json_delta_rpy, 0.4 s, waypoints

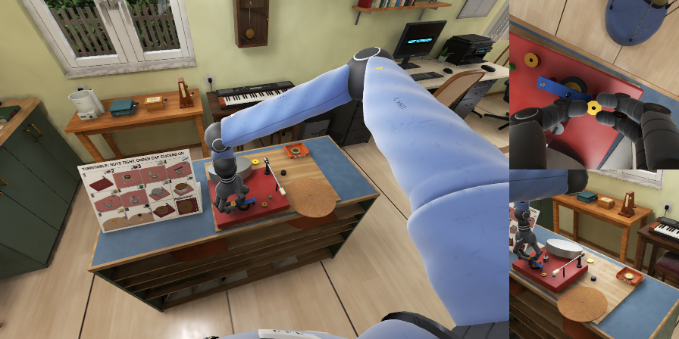R 643 19 950, 2 -4 -100, -51 86 -5, 12, tips 0 -21 158, 15 13 160, -15 14 161. Base. Head -7 46. Camera 137 -13 1684, 69 -8 -72, -12 -99 0

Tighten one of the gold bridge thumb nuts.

{"arm": {"position": {"x": 0.9, "y": 0.3, "z": -0.3}, "rotation": {"roll": 2.1, "pitch": -1.2, "yaw": -46.2}, "grip": 0.00, "thumb": {"thumb_x": 0.0, "thumb_y": 11.6, "thumb_z": -6.0}, "index": {"index_x": 0.0, "index_y": -10.9, "index_z": -6.2}, "middle": {"middle_x": 0.0, "middle_y": -11.7, "middle_z": -6.3}}, "base": {"forward": 0.1, "left": -0.1, "turn_left": 0.0}}
